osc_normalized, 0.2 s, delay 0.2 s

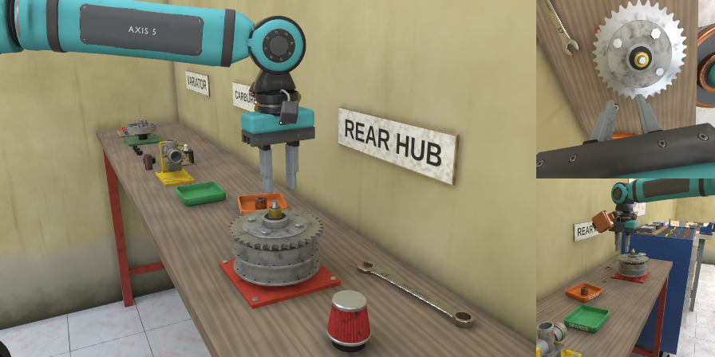R 639 -108 138, 0 0 -100, -99 -14 0, 32. Camera 421 -840 385, 25 92 -30, 96 -27 -3

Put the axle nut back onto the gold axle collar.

[0.065, 0.146, -0.172, 0.000, 0.000, 0.000, 0.42]
